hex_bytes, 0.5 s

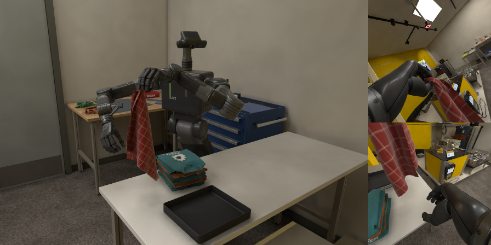R -303 506 1251, 58 81 -13, -22 -1 -98, 37, tips 15 21 124, 21 72 125, 4 73 125, -12 73 122, -28 75 110. L -166 194 1108, -39 63 -67, 32 77 55, 0, tips 16 -46 121, 21 -58 125, 4 -54 123, -13 -53 122, -28 -55 109. Base. Camera 1482, 0 29 96, 100 -2 0

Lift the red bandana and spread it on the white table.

84B8C16DC7B3B59855A4B8028108038007F48008007F48008017EF800800800800840776700853810810FFF800800800800800800800800800800800800800800800800800800
